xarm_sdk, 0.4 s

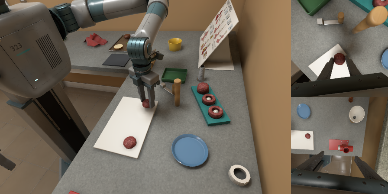R 462 -408 1182, 0 0 -100, 0 -100 0, 128. L 504 110 912, 0 0 -100, 92 -39 0, 48. Base. Camera 760 -346 1420, -37 64 -67, 91 40 -12
right.set_servo_cartesian([462.2, -407.9, 1182.0, -179.9, 0.1, 0.0])
right.set_gripper_position(850)
left.set_servo_cartesian([503.5, 110.2, 911.8, -179.9, 0.2, 67.1])
left.set_gripper_position(320)
base.move(0.0, 0.0, 0.0)

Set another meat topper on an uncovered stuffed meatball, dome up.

right.set_servo_cartesian([462.7, -408.1, 1181.7, -180.0, 0.1, 0.0])
left.set_servo_cartesian([602.5, 101.6, 955.0, -180.0, 0.2, 67.1])
left.set_gripper_position(295)
base.move(0.0, -0.1, 0.0)
